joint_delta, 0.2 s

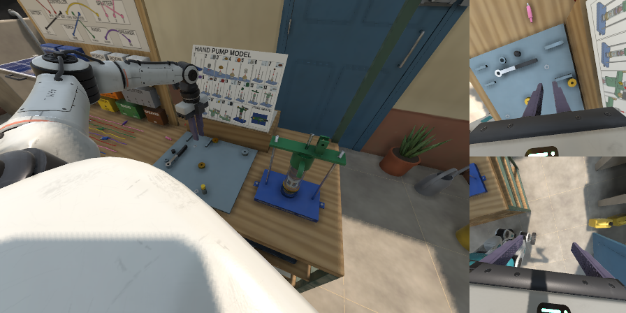R joints 147 73 -113 109 -64 115 -142, 337 -381 367, 0 0 -100, 0 -100 0, 128. L joints 105 77 -119 75 97 -78 98, 426 577 96, -1 -1 -100, 98 21 -1, 25. Torso joints 360. Base. Head 45 46. Camera 127 57 551, 50 49 -71, 70 -71 0

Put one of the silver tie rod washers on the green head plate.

L451492499429523543429500 B500500500
